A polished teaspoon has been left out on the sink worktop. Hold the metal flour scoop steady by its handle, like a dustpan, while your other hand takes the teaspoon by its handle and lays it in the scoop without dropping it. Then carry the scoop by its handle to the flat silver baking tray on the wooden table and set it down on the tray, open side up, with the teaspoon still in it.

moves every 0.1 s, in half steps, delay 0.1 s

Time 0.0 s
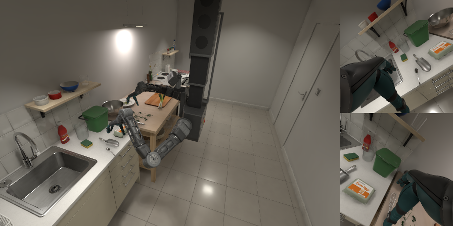C530 R415692625499600500405499531096t515488623i521606624m504606625r487607622e504677675 L412694507501600500595499468096t515512623i521394624m504394625r487393622e483704450

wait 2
R499502496497500499500
R502506489490498500500
R505510482484498499500
R506514477477498499500e504510509
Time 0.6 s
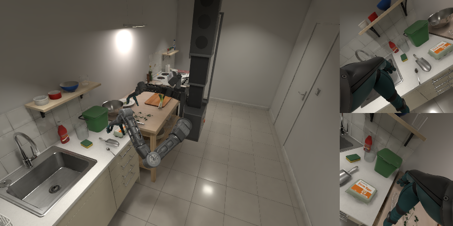C530 R416693624500600496405501530096t515488623i521606624m504606625r487607622e504678675 L412694507501600500595499468096t515512623i521394624m504394625r487393622e483704450

R508514470472498498500e506512513
R512514465463496496500e509518516
R515512458457496494500e509522516
R519508453451498493500e514530520
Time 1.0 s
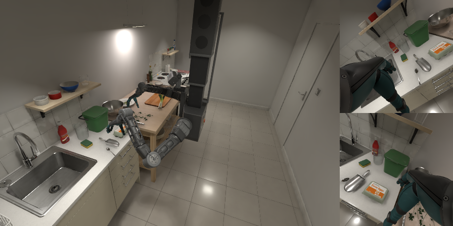C530 R418696616502596473404510527096t515488623i521606624m504606625r487607622e505681677 L412694507501600500595499468096t515512623i521394624m504394625r487393622e483703450

R522500448445500492500e514530520
R527494447439502489500e516532523
R531482450434504485500e519532524
R535472452429506481500e522538524
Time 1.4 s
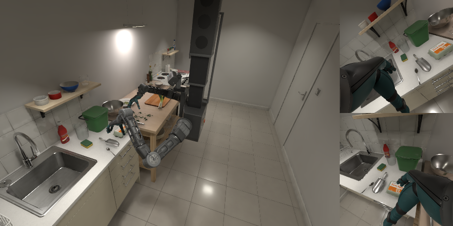C530 R423695604509577437406527520096t515488623i521606624m504606625r487607622e508687682 L412694507501600500595499468096t515512623i521394624m504394625r487393622e483704450

R536458458421508477500e525540526
R536444468417510472500e532542529
R535434483415510469500e534544528
R530424498412512464500e535540527
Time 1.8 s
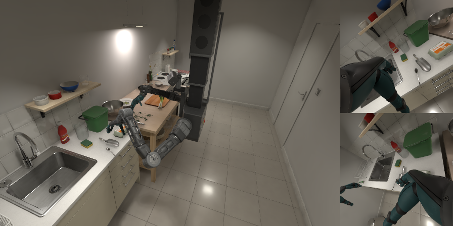C530 R431683594513529405413550503096t515488623i521606624m504606625r487607622e513695687 L412694507501600500595499468096t515512623i521394624m504394625r487393622e483704450

R526420516409512456500e540546526
R521416537408512452500e542542525
R514420556407512447500e547540526
R507424573407512443500e553538527
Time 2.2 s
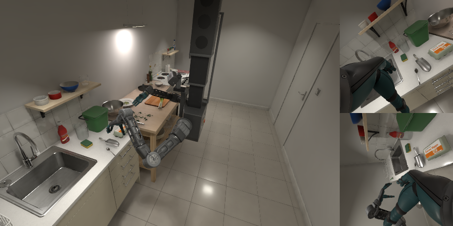C530 R436663599503462408432567470096t515488623i521606624m504606625r487607622e522703693 L412694507501600500595499468096t515512623i521394624m504394625r487393622e483704450

R498438589405512440500e552538522
R490452604405510437500e554536521
R485470615406508434500e555530520
R481488623406508434500e554526518
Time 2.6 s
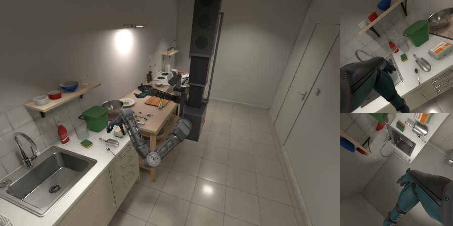C530 R433649621467418453458557430096t515488623i521606624m504606625r487607622e533710698 L412694507501600500595499468096t515512623i521394624m504394625r487393622e483704450

R478508627404510432500
R477526628406510431500
R479542624406512431500
R484558618407514433500e548506513
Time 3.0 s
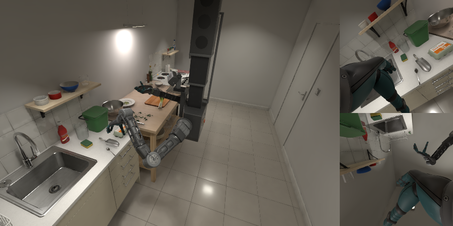C530 R427652650426433511471516406096t515488623i521606624m504606625r487607622e544715702 L412694507501600500595499468096t515512623i521394624m504394625r487393622e483704450

R495572608410514433500e544506511
R504582597411516435500e541500510
R515586582415518437500e540496511
R528588566422520440500e536494509
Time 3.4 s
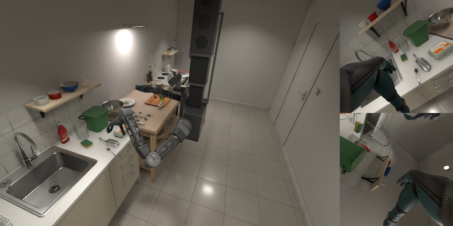C530 R426671674411495546458471414096t515488623i521606624m504606625r487607622e554715705 L412694507501600500595499468096t515512623i521394624m504394625r487393622e483704450

R539590549427518441500e533494509
R548584535433518442500e530490508
R556576522438518446500e526490506
R561570511444518447500e526490506
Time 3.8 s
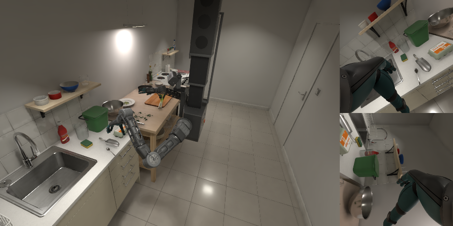C530 R435691683428555543432456442096t515488623i521606624m504606625r487607622e561713707 L412694507501600500595499468096t515512623i521394624m504394625r487393622e483704450

R566564500450518449500e523488506
R569554494457516452500e521488505
R568546489462514456500e518490505
R565538489466514458500e515492504
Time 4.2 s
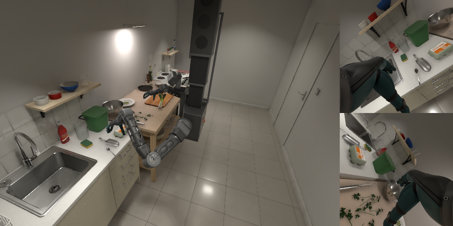C530 R451705682458587525412468465096t515488623i521606624m504606625r487607622e567711708 L412694507501600500595499468096t515512623i521394624m504394625r487393622e483704450

R561530487471512462500e515490504
R559522486476510465500e511492502
R551518486479508470500e511494502
R545514488485508474500e508496502
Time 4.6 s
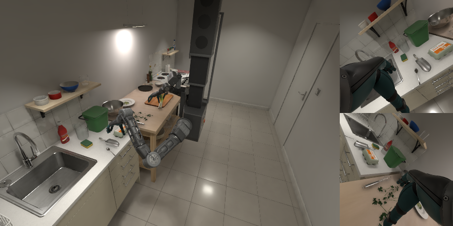C530 R465712679485598508403487477096t515488623i521606624m504606625r487607622e570709709 L412694507501600500595499468096t515512623i521394624m504394625r487393622e483704450

R538510491488506479500e506496501
R527506493491504484500
R519504496495502489500
R510502498
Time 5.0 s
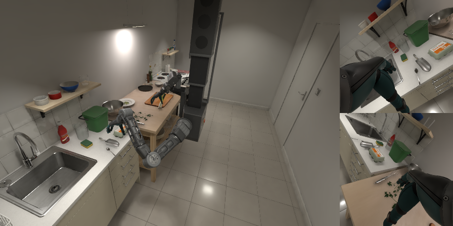C530 R472714677498600501402499482096t515488623i521606624m504606625r487607622e572708709 L412694507501600500595499468096t515512623i521394624m504394625r487393622e483704450

R504502499499500498500
R500500500
hold
hold
B500500501
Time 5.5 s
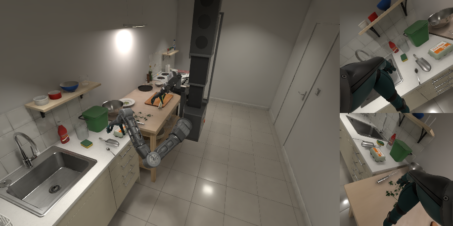C530 R473714676500600500402500482096t515488623i521606624m504606625r487607622e572708709 L412694507501600500595499468096t515512623i521394624m504394625r487393622e483704450

B500502507
B500506516
B500510527
B500514537
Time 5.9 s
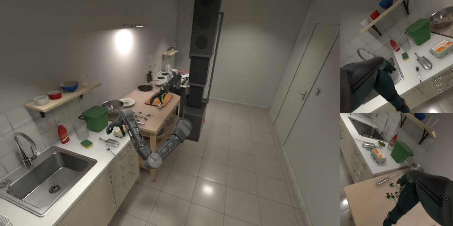C530 R470714673500600500402500479096t515488623i521606624m504606625r487607622e569708708 L414694501501600500596499471096t515512623i521394624m504394625r487393622e485704447

B501517546
B502521554
B503524562
B504527569
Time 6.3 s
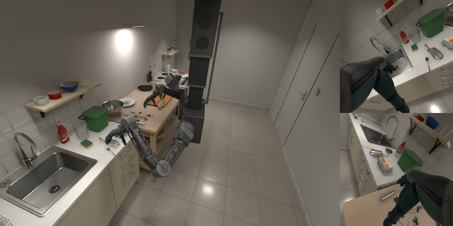C530 R453714651500600500406500465096t515488623i521606624m504606625r487607622e549708702 L422694473501600501599500485096t515512623i521394624m504394625r487393622e499704432

B505529574
B507530578
B510530581
B512530583
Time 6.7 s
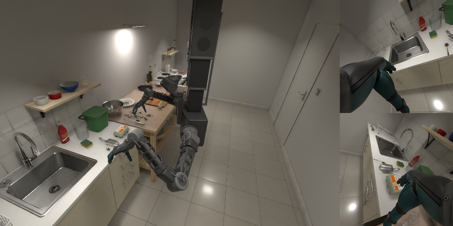C530 R432714614500600500416500446096t515488623i521606624m504606625r487607622e515708685 L440694433500600501600500507096t515512623i521394624m504394625r487393622e524704410

B514530583
B515529581
B516527578
B517524575
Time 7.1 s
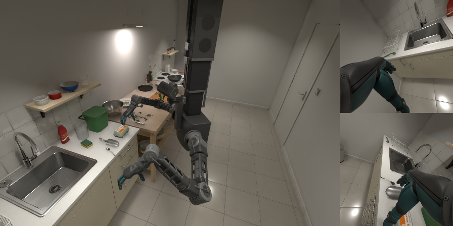C530 R415714569500600500432500427096t515488623i521606624m504606625r487607622e479708658 L466694396500600501595500530096t515512623i521394624m504394625r487393622e554704394

B517521570
B516518563
B514515556
B513512548
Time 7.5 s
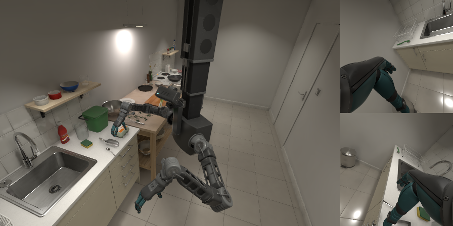C530 R407714531500600500447500415096t515488623i521606624m504606625r487607622e452708629 L492694372500600501587500549096t515512623i521394624m504394625r487393622e579704387

B511509539
B508507528
B505504518
B502502508
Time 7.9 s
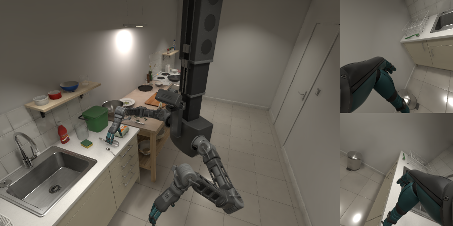C530 R406714511500600500457500410096t515488623i521606624m504606625r487607622e438708611 L507694361500600501582500558096t515512623i521394624m504394625r487393622e594704386

hold
hold
hold
hold
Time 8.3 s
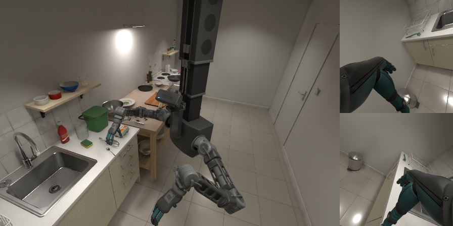C530 R406714510500600500457500410096t515488623i521606624m504606625r487607622e437708609 L508694361500600501581499558096t515512623i521394624m504394625r487393622e595704386

hold
R489510515t500504501i500496501m500495500r500495500
R473520531t500512501i500488501m500488500r500488500
R461530546499500498500i500486501m500488500r500488500
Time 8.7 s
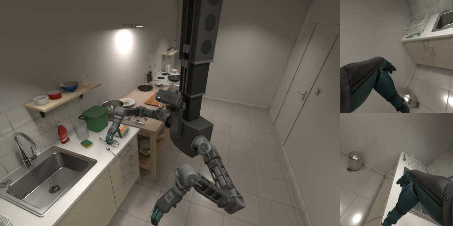C530 R404715512500600500457500410096t515491624i521602625m504603625r488603622e438707611 L508694361500600501581499558096t515512623i521394624m504394625r487393622e595704386

R456536552t500512500i500489500m500488500r500488500e538442559
R453536555t500512500i500489500m500488500r500488500e535440551
R455532551500500500500t500513500i500489500m500488500r500488500e525492526
R457532550499500498500t500513500i500489500m500488500r500488500e518550505
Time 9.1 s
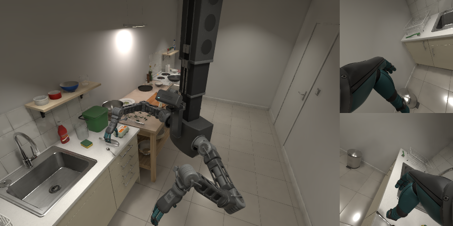C530 R395723523501600499457500410063t515507624i521585626m504586625r488586622e445697621 L508694361500600501581500558096t515512623i521394624m504394625r487393622e595704386

R454536554t500502500i500499500m500499500r500495500e520568501
R448544565501500497500t501513498i500493499m500496499r500495500
R439548574t500503500i500495500m500495500r500496500
R436550576t500503500m500495500r500497500
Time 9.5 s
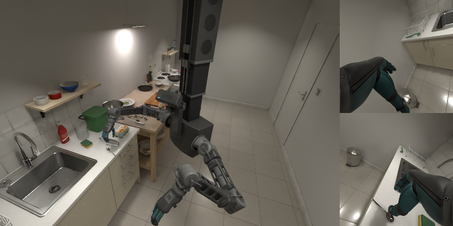C530 R384731535503600498457500409043t516520624i521576625m504579625r488577622e448708622 L508694361500600501581499558096t515512623i521394624m504394625r487393622e596704386

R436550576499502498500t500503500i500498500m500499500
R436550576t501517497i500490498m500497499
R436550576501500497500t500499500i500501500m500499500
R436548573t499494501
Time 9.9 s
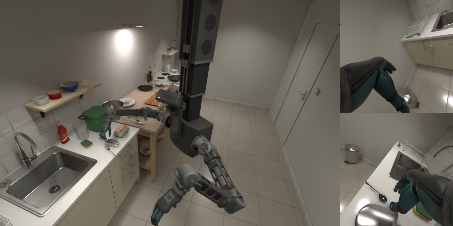C530 R371741551504600497457499410027t516529623i521569624m504574625r488575622e451714621 L508694361500600501581499558096t515512623i521394624m504394625r487393622e596704386

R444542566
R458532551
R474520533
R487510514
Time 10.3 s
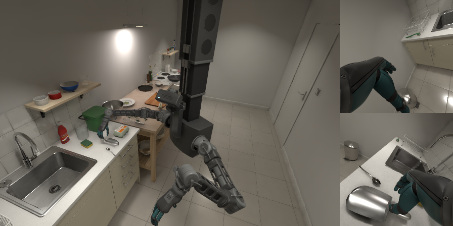C530 R360749564505600497457500410040t515520624i521575625m504574625r488575622e448715619 L508694361500600501581499558096t515512623i521394624m504394625r487393622e595704386

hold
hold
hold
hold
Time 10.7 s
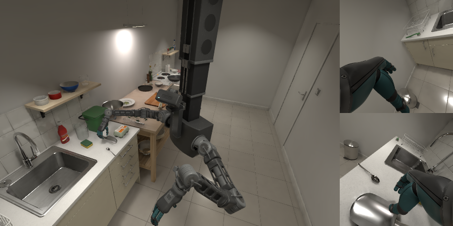C530 R359750565505600498457500410040t515520624i521575625m504574625r488575622e448715618 L508694361500600501581499558096t515512623i521394624m504394625r487393622e595704386

R491502516500504500500t500502500i500498500r500497500
R483504536500510500500t501510498i500494499m500498499e502492506
R472508558500516500500t500505500i500497500m500499500e502490506
R465514568500518500500t501511498i500494499m500496500e499492503
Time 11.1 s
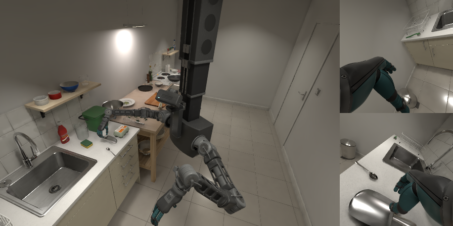C530 R357751569505600497453500412032t515525623i521571625m504573625r488573622e448714619 L508694361500600501581499558096t515512623i521394624m504394625r487393622e595704386

R473530553500512500500t500499500i500499500m500500501
R488546528500506500500t500495501i500502500m500499500
R497554509
R499552503m500499500
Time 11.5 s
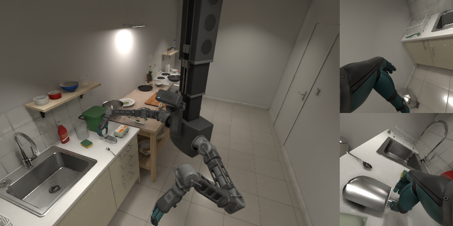C530 R352758579505600496446500416031t515525624i521570625m504572625r488572622e448715619 L508694361500600501581499558096t515512623i521394624m504394625r487393622e595704386

R500540500
R499526498
R500514500
R500504500
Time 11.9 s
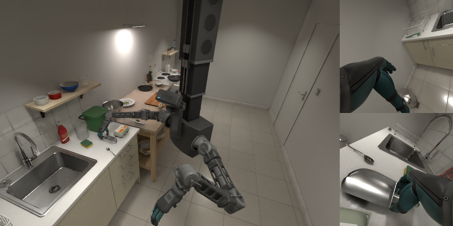C530 R352766579505600497446500416033t515523624i521572625m504571625r488572622e448719617 L508694361500600501581499558096t515512623i521394624m504394625r487393622e595704386

hold
hold
Rt500505500i500496500m500495500r500495500
hold
Rt500505500i500496500m500495500r500495500
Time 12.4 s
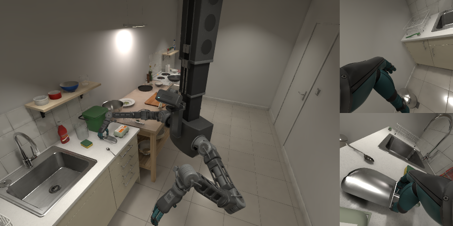C530 R352766579505600497446500416029t515525625i521569625m504569625r488569622e448719617 L508694361500600501581499558096t515512623i521394624m504394625r487393622e595704386

Rt500505500i500496500m500495500r500495500
Rt500504500i500496500m500495500r500495500
Rt500504500i500496500m500495500r500495500
Rt499504500i500496500m500495500r500494500
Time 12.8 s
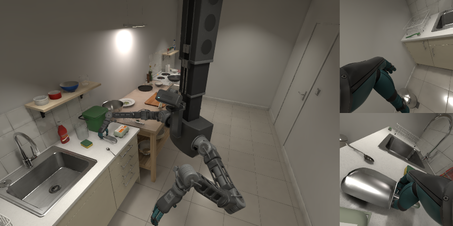C530 R352766579505600497446500416016t516532625i521564625m504561625r488563622e448719617 L508694361500600501581499558096t515512623i521394624m504394625r487393622e595704386

Rt499504500i500496500m500495500r500494500
Rt499500500i500496500m500495500r500499500
Rt500499500i500496500m500495500
Ri500496500m500495500
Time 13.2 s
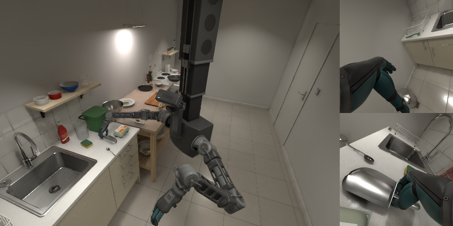C530 R352766579505600497446500416010t515532625i521560625m504556626r487560622e448719617 L508694361500600501581499558096t515512623i521394624m504394625r487393622e595704386

Ri500495500m500495499
Ri500495500m500500499
Ri500495500
Rt501510498i500496499m500498499r500498499
